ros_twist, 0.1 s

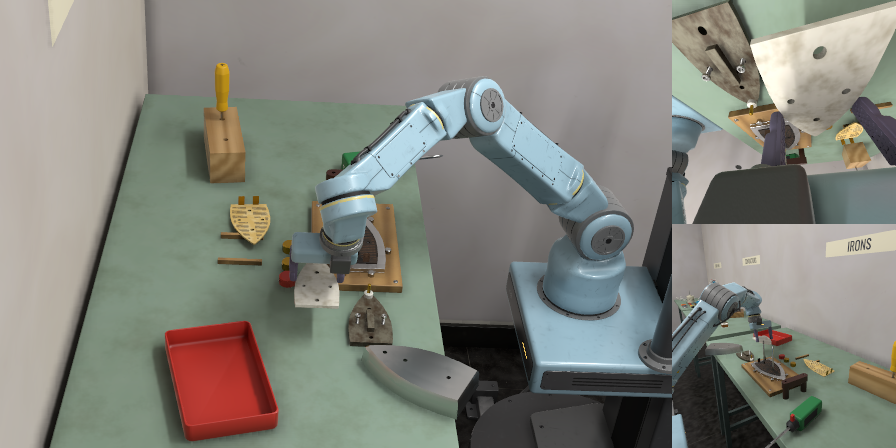R 566 268 88, 1 -28 -96, 100 0 1, 66. Base. Camera 661 1702 1165, -5 -83 -56, -100 2 6

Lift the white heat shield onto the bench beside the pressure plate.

twist: {linear: {x: 0.014, y: 0.026, z: -0.219}, angular: {x: 0.00, y: 0.00, z: 0.00}}
gripper: {position: 0.056}
cmd_vel: {linear: {x: 0.000, y: 0.000}, angular: {z: 0.00}}
